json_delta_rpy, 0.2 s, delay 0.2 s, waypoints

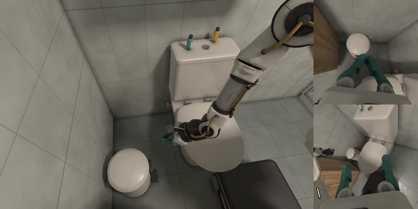R 382 -73 982, 40 70 -59, 65 -67 -35, 72. L 255 569 773, 18 67 -72, 96 -26 0, 0. Camera 13 636 1357, 57 -8 -82, -14 -99 0

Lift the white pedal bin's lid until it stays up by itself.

{"right": {"position": {"x": -0.7, "y": 0.1, "z": -59.3}, "rotation": {"roll": 0.0, "pitch": -0.1, "yaw": 0.0}}, "left": {"position": {"x": 0.9, "y": -0.5, "z": -59.6}}}
